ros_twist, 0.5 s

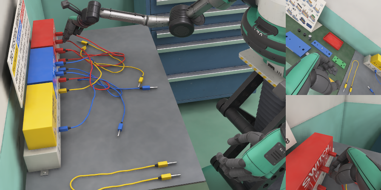R 538 -658 118, 55 -11 -83, -20 -98 -1, 0, tips 14 41 124, 16 54 125, 6 44 69, -10 41 61, -22 40 55. L 420 305 319, 14 -81 -56, -82 -42 40, 25, tips 15 -26 124, 21 -67 126, 4 -67 125, -12 -68 122, -27 -69 109. Base. Camera 805 769 939, -30 -72 -62, -91 41 -3

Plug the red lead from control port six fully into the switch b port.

right_twist: {linear: {x: -0.051, y: 0.028, z: 0.042}, angular: {x: 0.00, y: 0.00, z: 0.19}}
right_gripper: {position: 0.015}
right_thumb: {thumb_x: -0.001, thumb_y: -0.036, thumb_z: 0.001}
right_index: {index_x: -0.005, index_y: 0.034, index_z: 0.004}
right_middle: {middle_x: 0.000, middle_y: -0.001, middle_z: 0.010}
right_ring: {ring_x: 0.000, ring_y: -0.001, ring_z: 0.010}
right_little: {little_x: 0.001, little_y: 0.000, little_z: 0.005}
left_twist: {linear: {x: 0.000, y: 0.000, z: 0.000}, angular: {x: 0.00, y: 0.00, z: 0.00}}
left_gripper: {position: 0.026}
left_thumb: {thumb_x: 0.000, thumb_y: 0.000, thumb_z: 0.000}
left_index: {index_x: 0.000, index_y: 0.000, index_z: 0.000}
left_middle: {middle_x: 0.000, middle_y: 0.000, middle_z: 0.000}
left_ring: {ring_x: 0.000, ring_y: 0.000, ring_z: 0.000}
left_little: {little_x: 0.000, little_y: 0.000, little_z: 0.000}
cmd_vel: {linear: {x: 0.001, y: 0.000}, angular: {z: 0.000}}
